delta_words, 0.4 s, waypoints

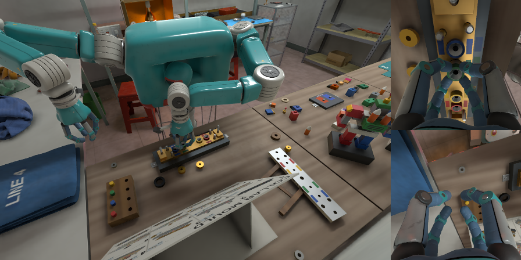R -359 392 409, 0 100 0, 82 0 -57, 24, tips 0 -18 123, 19 0 123, 0 19 123, -19 0 123. L -66 515 479, -1 100 0, -94 -1 34, 20, tips 0 16 122, 17 0 122, 0 -17 122, -16 0 122. Base. Camera 576, -2 68 73, 100 3 0

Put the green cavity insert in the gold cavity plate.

R right 0 open 1t500500500i500500500m500499500r500500500 L left 1 down 12 close 14t500485492i479500488m500521488r521500488 B500500500
